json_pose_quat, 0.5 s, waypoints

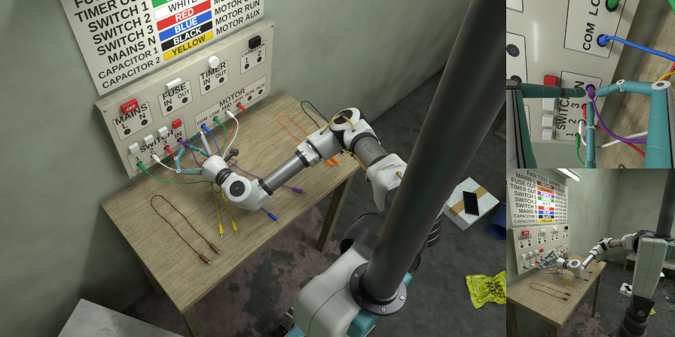R 732 -76 107, 100 3 -8, -9 29 -95, 20, tips 0 -16 167, 15 9 167, -14 8 167. Base. Camera -17 295 1036, 44 -41 -80, -66 -75 1
{"arm": {"position": [0.732, -0.076, 0.107], "rotation": [0.551, -0.446, 0.585, -0.393], "gripper": 0.020, "thumb": [0.000, -0.016, 0.167], "index": [0.015, 0.009, 0.167], "middle": [-0.014, 0.008, 0.167]}, "base": [0.000, 0.000, 0.000]}

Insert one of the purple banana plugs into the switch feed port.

{"arm": {"position": [0.730, -0.076, 0.108], "rotation": [0.562, -0.430, 0.577, -0.408], "gripper": 0.021, "index": [0.014, 0.008, 0.167], "middle": [-0.016, 0.011, 0.168]}}
